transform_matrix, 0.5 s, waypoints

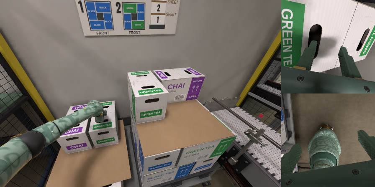R 272 -449 742, 0 1 -100, -65 -76 0, 110. L 657 461 422, 46 26 -85, 73 42 53, 43. Base. Head 17 33. Camera 202 26 997, 80 25 -55, 29 -96 0
right matrix: 0.760 -0.650 -0.005 0.272 -0.650 -0.760 0.006 -0.449 -0.007 -0.002 -1.000 0.742; gripper: 0.110
left matrix: -0.498 0.734 0.461 0.657 0.867 0.422 0.264 0.461 -0.001 0.531 -0.847 0.422; gripper: 0.043
base: 0.000 0.000 0.000
head: 0.298 0.580

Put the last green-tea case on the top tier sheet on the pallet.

right matrix: 0.760 -0.650 -0.005 0.273 -0.650 -0.760 0.006 -0.449 -0.008 -0.002 -1.000 0.742
left matrix: -0.505 0.714 0.485 0.674 0.863 0.418 0.284 0.470 0.000 0.562 -0.827 0.400
head: 0.297 0.577
